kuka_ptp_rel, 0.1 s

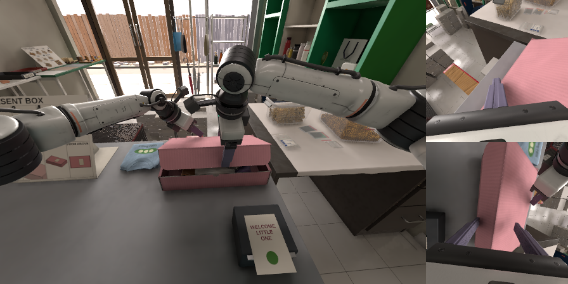R joints 99 25 -82 98 79 -95 -17, 528 -81 949, 36 -1 -93, 93 -3 36, 100. L joints 95 12 -103 51 -68 44 -16, 714 -9 888, 43 -50 -75, -76 -65 0, 0. Torso joints 261. Base. Head -6 36. Camera 156 -9 1245, 80 -8 -59, -10 -99 0

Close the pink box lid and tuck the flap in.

R: PTP_REL {A1 -0.39, A2 -0.23, A3 -0.15, A4 -0.91, A5 -0.09, A6 0.34, A7 -0.70}
R: GRIP(100.2)
L: GRIP(3.8)
